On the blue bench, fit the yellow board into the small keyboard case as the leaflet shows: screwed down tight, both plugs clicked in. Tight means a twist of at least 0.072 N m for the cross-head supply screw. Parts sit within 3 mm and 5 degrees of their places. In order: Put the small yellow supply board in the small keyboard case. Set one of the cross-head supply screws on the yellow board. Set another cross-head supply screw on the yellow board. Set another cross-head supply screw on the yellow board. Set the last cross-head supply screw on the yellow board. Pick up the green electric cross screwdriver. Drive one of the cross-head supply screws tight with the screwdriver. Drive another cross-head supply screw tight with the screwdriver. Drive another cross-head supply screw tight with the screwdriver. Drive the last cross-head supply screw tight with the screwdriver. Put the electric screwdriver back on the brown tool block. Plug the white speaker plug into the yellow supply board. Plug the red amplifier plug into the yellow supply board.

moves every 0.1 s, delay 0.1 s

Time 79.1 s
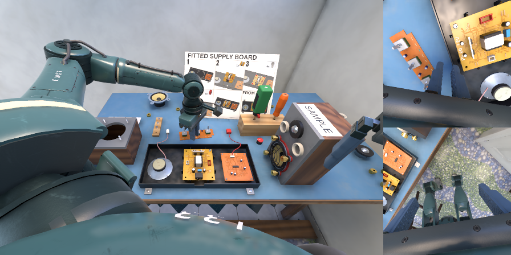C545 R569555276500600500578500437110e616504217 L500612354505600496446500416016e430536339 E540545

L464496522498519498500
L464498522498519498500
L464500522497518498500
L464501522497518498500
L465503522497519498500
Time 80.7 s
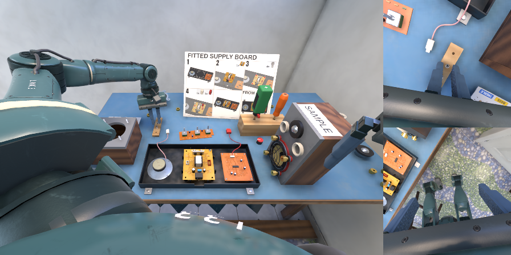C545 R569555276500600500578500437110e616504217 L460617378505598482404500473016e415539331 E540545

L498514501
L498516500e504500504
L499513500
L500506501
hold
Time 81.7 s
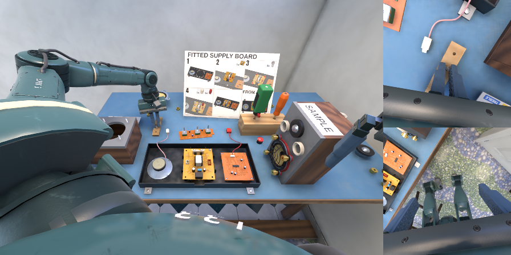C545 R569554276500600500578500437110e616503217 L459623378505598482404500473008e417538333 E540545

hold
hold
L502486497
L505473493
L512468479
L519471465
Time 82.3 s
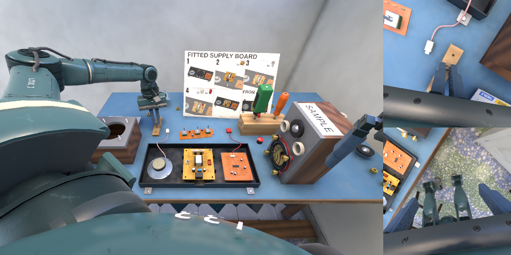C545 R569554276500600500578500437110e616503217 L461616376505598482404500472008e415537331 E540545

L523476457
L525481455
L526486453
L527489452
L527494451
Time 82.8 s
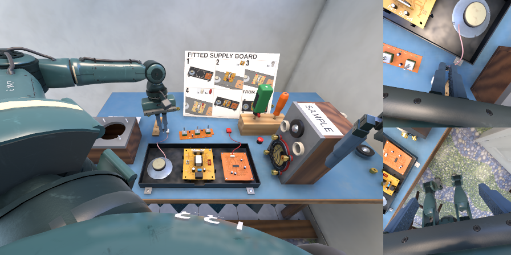C545 R569554276500600500578500437110e616503217 L474605353505598482404499472008e408536326 E540545

L527500451
L527506452
Re500500500 L526511453e516498512
L526514453e521498516
L524516456
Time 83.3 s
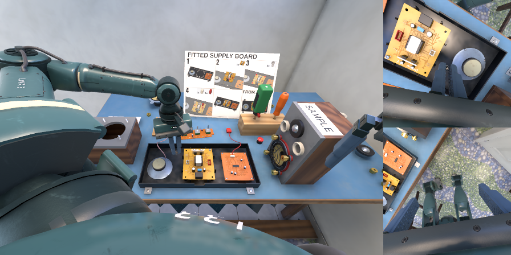C545 R569554276500600500578500437110e616503217 L488607328504598482404499473008e412536329 E540545

L518519467
L511519480
L505512491500500499500
hold
hold
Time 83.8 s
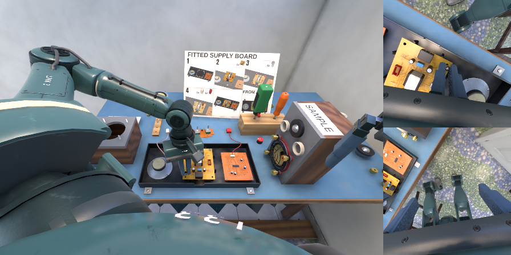C545 R569554276500600500578500437110e616503217 L495615315505598482404500473008e422538336 E540545

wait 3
L500500501
hold
L500500501
hold
hold
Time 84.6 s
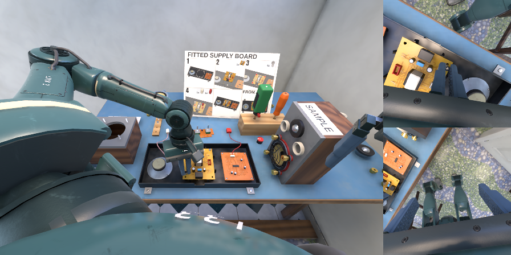C545 R569554276500600500578500437110e616503217 L495615316505598482404500473008e422538336 E540545

hold
L499506499
L499512499
L499513499
L500510500
L500505500
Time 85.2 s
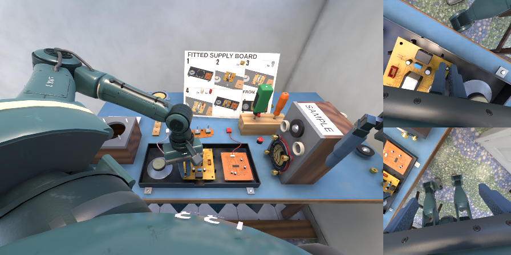C545 R569554276500600500578500437110e616503217 L495619315505598482404500473008e422539336 E540545

hold
hold
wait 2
L500502500
L500504500500500500510
L500504500500500500508
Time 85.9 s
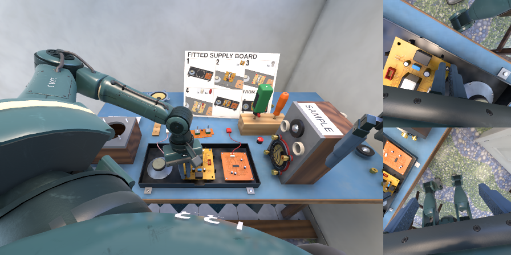C545 R569554276500600500578500437110e616503217 L495620315505598482404500473008e423539336 E540545

hold
hold
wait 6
L498490504500497500500
L496480509501493500500
L491480519502488501500
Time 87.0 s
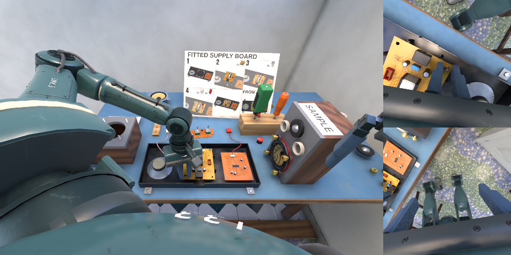C545 R569554276500600500578500437110e616503217 L495620316505598482404500471016e422539336 E540545

L487486528502484501500
L484491534502482501500
L483493535502482502500
L483494535502482502500
L484494535502482502500
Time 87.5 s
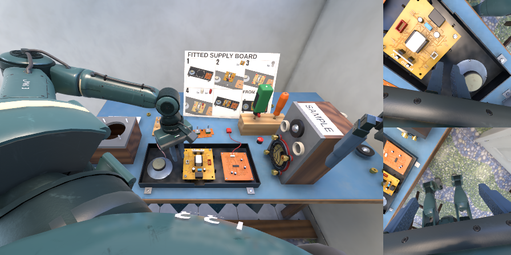C545 R569554276500600500578500437110e616503217 L488613330508599487416500446016e412537329 E540545

L483495535502482502500
L483496535503482502500
L483498535503482502500
L483499535502482502500
L482500535501482503500
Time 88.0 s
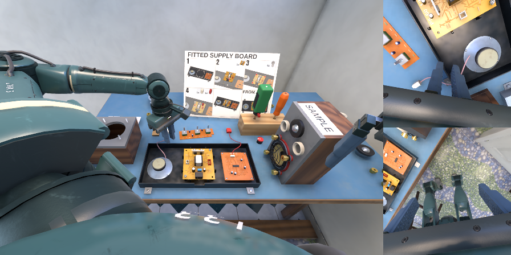C545 R569554276500600500578500437110e616503217 L478610348508599494438500421016e407537325 E540545

L482501535501482503500
L483502535502482503500
L483503534502482503500
L483504534501482503500e505498506
L483504534501482502500e507497507
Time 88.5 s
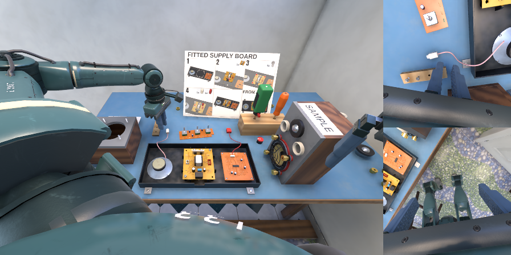C545 R569554276500600500578500437110e616503217 L469611367504600498468499405016e407537325 E540545

L483505535501482502500e509498508
L483508532501483503500e510500509
L488511524501487503500e510500508
L493513514501492502500
L496509506500496501500
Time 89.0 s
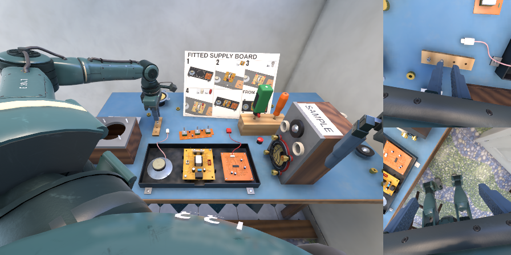C545 R569554276500600500578500437110e616503217 L460615383501600500498500400016e413537330 E540545

hold
L500500500
hold
L500502500
L500508501
L501514501
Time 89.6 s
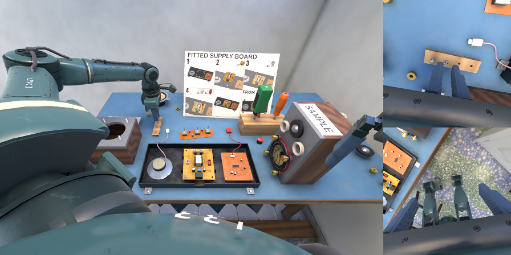C545 R569554276500600500578500437110e616503217 L459617385500600500501500400016e414537331 E540545

L501515501
L500512500
L500507500
hold
hold
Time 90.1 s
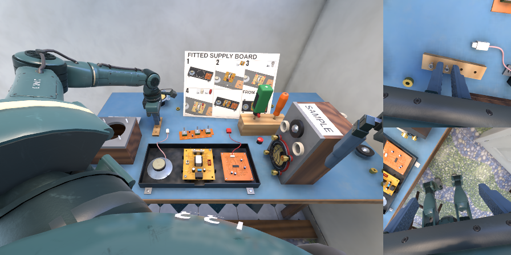C545 R569554276500600500578500437110e616503217 L459623385500600499501499400016e416538332 E540545

L500500500500500500484
hold
hold
hold
hold
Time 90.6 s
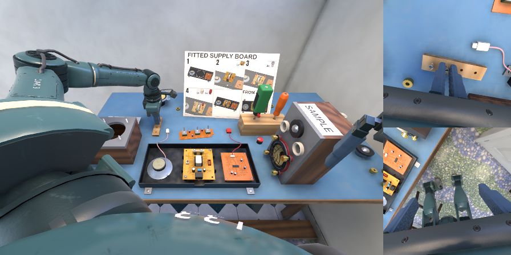C545 R569554276500600500578500437110e616503217 L459624385500600499501499400008e416539332 E540545

hold
R511500499 L502486498
R524500499 L505472494
R535500498 L514465483
R540499498 L524468471
R543499499 L530472464500500500500
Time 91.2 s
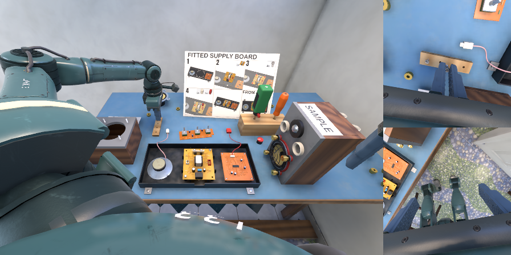C545 R579554275500600500578500437110e618506212 L464613380500600500501500400008e413537330 E540545

R541500499 L531475462
R534500499e503504487 L532476462
R524500499 L532479461e506494503
R513499500 L533483459e509493506
L534488458e514493510
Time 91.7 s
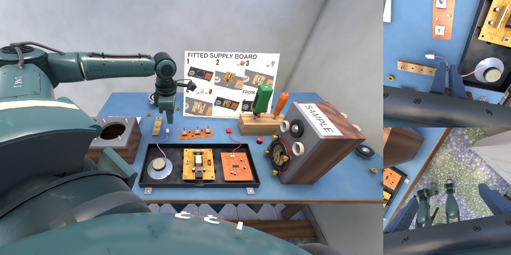C545 R597554275500600500578500437110e621510204 L481600360500600500501500400008e412535329 E540545

L535495458
L535502458
L534510458
L534514459
L533518460e538500517
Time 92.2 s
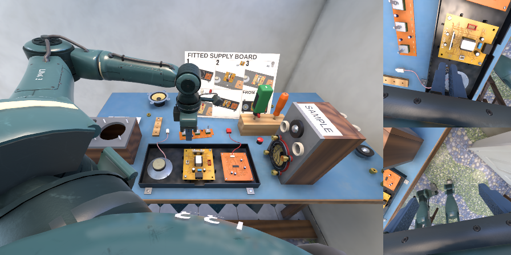C545 R597554275500600500578500437110e621510204 L499600338499600500501500400008e424533337 E540545

Re500501500 L533521460e544501516
L532523461
L530523464
R500499500 L522521473
L513520484
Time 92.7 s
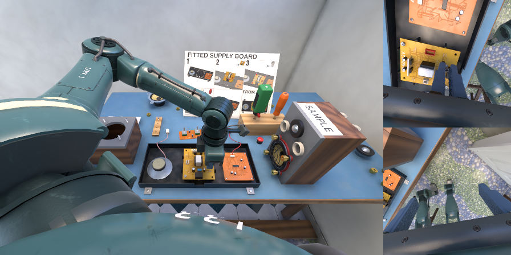C545 R597554275500600500578500437110e621510204 L516611318499600500501500400008e447535344 E540545

L505513494
hold
hold
hold
L500505500
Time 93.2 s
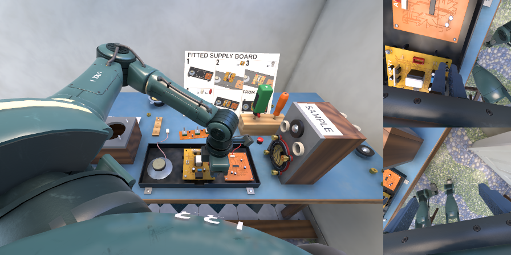C545 R597554275500600500578500437110e621510204 L518616315500600500501500400008e453539345 E540545

L500509500
L499510500
L500508500
L500505500
hold
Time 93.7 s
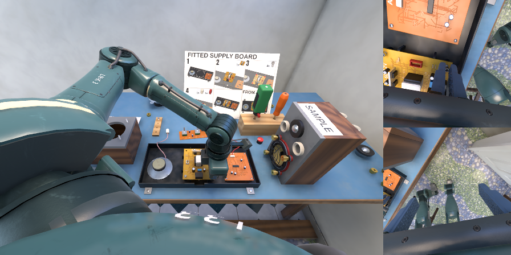C545 R597554275500600500578500437110e621510204 L518620315500600500501500400008e453541345 E540545

hold
L500499500
L501497500
L501500500
L500504500
hold
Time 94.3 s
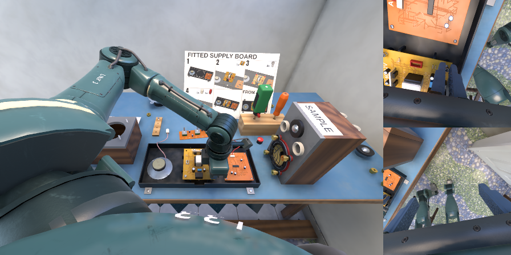C545 R597554275500600500578500437110e621510204 L518620315500600500501500400008e454541345 E540545

hold
L500500500
hold
L500501500
L501503500
L501505500500500500510
L500504500500500500508
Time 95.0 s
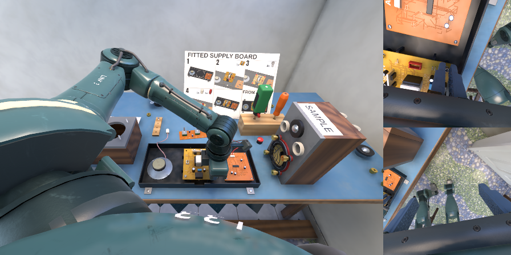C545 R597554275500600500578500437110e621510204 L518621315500600500501500400009e454541345 E540545

hold
hold
L500500500
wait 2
L496487505500499500500e493490500
L491474512
L483470524501497500500
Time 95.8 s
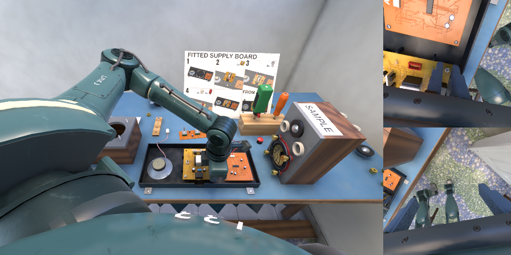C545 R597554275500600500578500437110e621510204 L518620316500600499502499400016e453541345 E540545

L475473534500496500500
L470475540500496500500
L469476542500496500500
L469477542500496500500
L468480542500496501500
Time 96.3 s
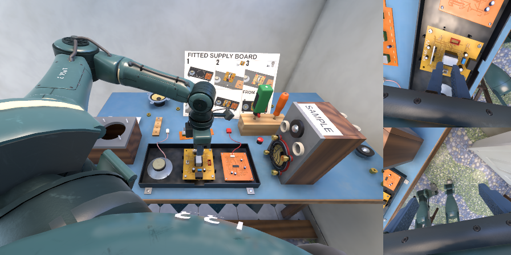C545 R597554275500600500578500437110e621510204 L505606333500600500508500400016e432534340 E540545

L467484543500496501500
L467490545500496500500
L467497545501496500500e481499488
L466503545501496501500
L467510544501496501500
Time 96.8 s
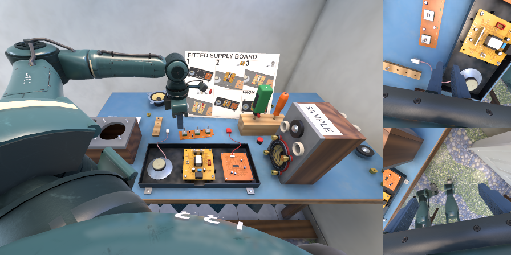C545 R597554275500600500578500437110e621510204 L487599356501600499515499401016e417534332 E540545

L467516544500496500500
L468519543500496500500
L468521543501496500500
L470522542501496500500
L471523539501496500500
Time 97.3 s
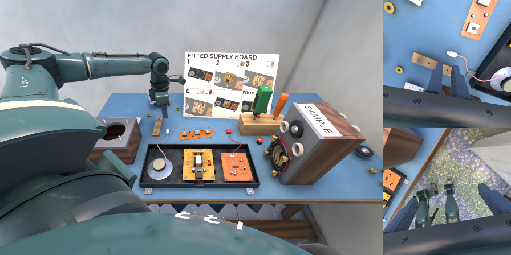C545 R597555275500600500578500437110e621510204 L469607379500600499522499403016e414536331 E540545

L479523529501497501500
L488521517500498501500e510502507
L495513507
hold
hold
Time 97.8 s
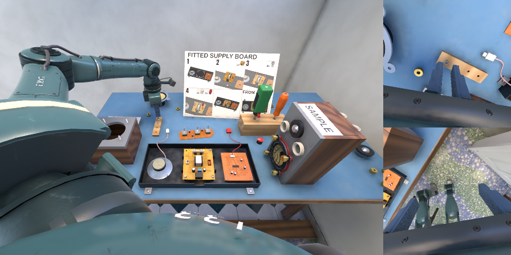C545 R597554275500600500578500437110e621510204 L459617392500600499527499404016e419537334 E540545

L501500500
L501501500
L501507500
L500514500
L500516500
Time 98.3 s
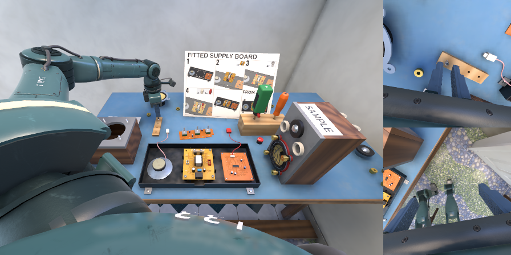C545 R597554275500600500578500437110e621510204 L459618392500600500527500404016e419538334 E540545

L500513500
L500507500
hold
hold
L500500500500500500484
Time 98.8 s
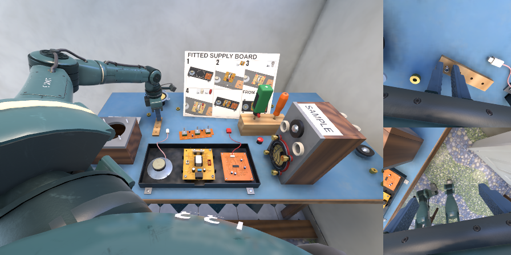C545 R597554275500600500578500437110e621510204 L459623392500600500527500404016e421539335 E540545

hold
hold
hold
hold
hold
L502486498
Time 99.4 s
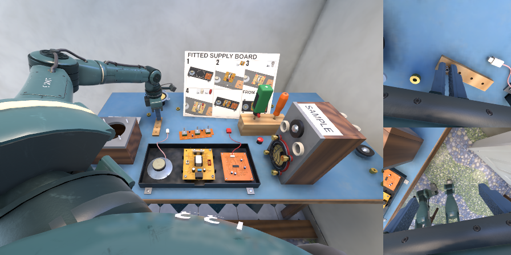C545 R597554275500600500578500437110e621510204 L459623392500600500527500404008e421539335 E540545

L505472494
L514466481
L522469468
L528474460500500500500
L530479457
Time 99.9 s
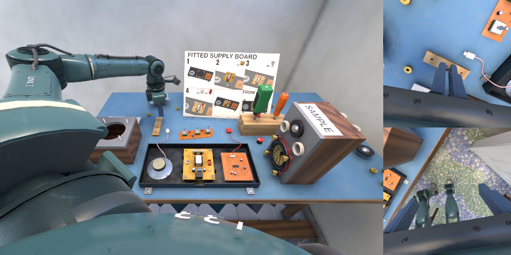C545 R597554275500600500578500437110e621510204 L466610383500600500527500404008e416536332 E540545

L531486456
Re500500500 L531493455e502495501
L532502454
L532508455
L531515456
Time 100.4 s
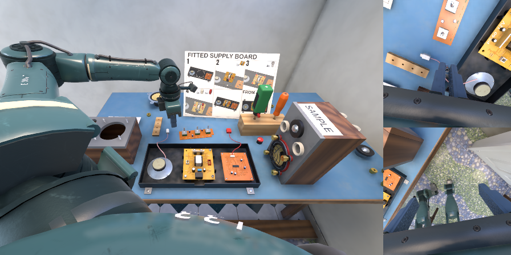C545 R597554275500600500578500437110e621510204 L483605359499600500527500404008e415535331 E540545

L529519459
L521521469
L513520481
L506513492
L502505498
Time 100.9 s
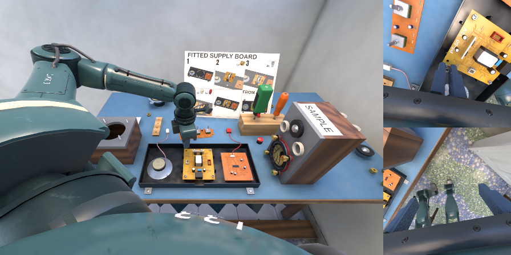C545 R597554275500600500578500437110e621510204 L495615343499600500527500404008e424537337 E540545

hold
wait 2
L499505501
L499509501
L499511500e503499502
L500508500
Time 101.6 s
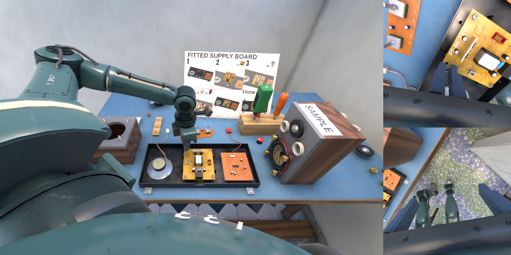C545 R597554275500600500578500437110e621510204 L495618343500600500527500404008e424538337 E540545

L500504500
L500502500
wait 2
L501501500
L501500500
L501502500
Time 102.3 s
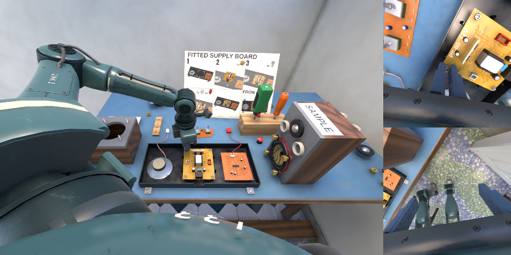C545 R597554275500600500578500437110e621510204 L495619343499600500527500404008e425537338 E540545

L501504499
L500504499
L500502500
hold
hold
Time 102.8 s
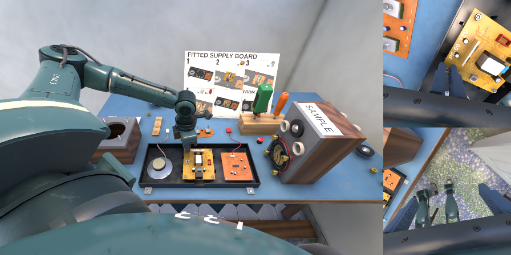C545 R597554275500600500578500437110e621510204 L495621343500600500527500404008e426538338 E540545

L500502500
L500504500500500500510
L500504499500500499507
L500502499
L500502499499500500500
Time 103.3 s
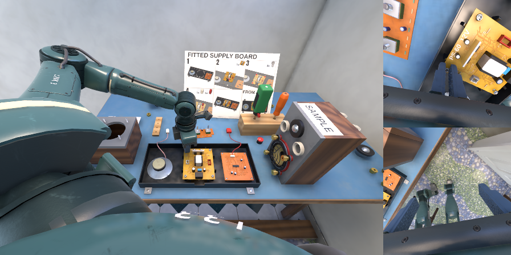C545 R597554275500600500578500437110e621510204 L495621344500600501527501404008e426538338 E540545

hold
hold
hold
hold
L503486502500501499500
L507471503501501497500
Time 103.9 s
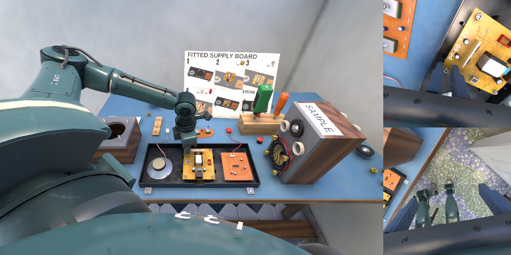C545 R597554275500600500578500437110e621510204 L495622343500600500527500404015e426538338 E540545

L516460507502502495500
L523457510502503494510
L528455513501504493500
L529455513501504493532
L529455513501504493500e514485505
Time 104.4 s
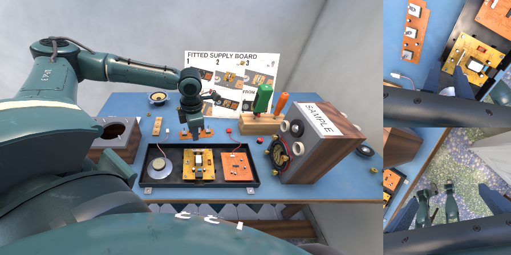C545 R597554275500600500578500437110e621510204 L504602347509600502523500403025e426533338 E540545

L529456513501504493530e515484505
L530456513502504493500e516486505
L530456513502504493500e515486504
L530456514501504493500
L532458515501503492500
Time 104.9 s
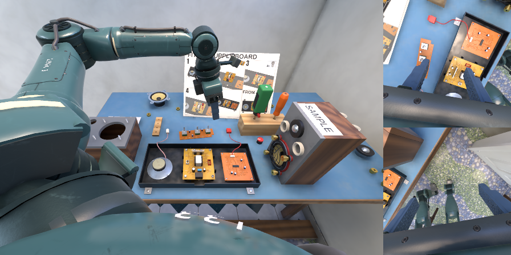C545 R597554275500600500578500437110e621510204 L519578354522598503515500401064e434526340 E540545

L537463516501503492500
L541469518501504493500
L545477520501504493500
L548485521501504492500
L550494522501504492500e542500503
